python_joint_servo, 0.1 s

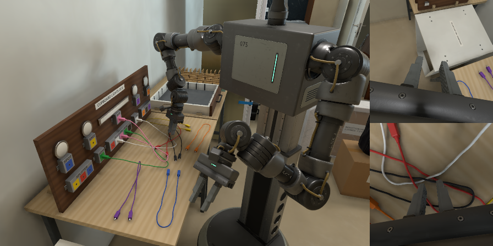R joints 40 83 -121 126 9 -42 90, 200 -454 859, 27 -1 -96, -5 -100 0, 20. L joints 19 10 -23 125 -20 -103 50, 543 180 1068, 66 9 -75, 13 -99 0, 32. Torso joints 887. Base. Camera 858 527 1572, -53 -69 -49, -79 61 0
right.servo_j([0.697, 1.454, -2.114, 2.196, 0.158, -0.740, 1.570])
right.gripper.move(0.020)
left.servo_j([0.339, 0.171, -0.394, 2.173, -0.354, -1.804, 0.870])
left.gripper.move(0.032)
torso.move(0.887)
base.move(0.000, 0.000, 0.000)

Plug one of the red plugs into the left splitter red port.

right.servo_j([0.717, 1.516, -2.088, 2.264, 0.143, -0.753, 1.544])
right.gripper.move(0.027)
left.servo_j([0.339, 0.171, -0.394, 2.174, -0.354, -1.805, 0.870])
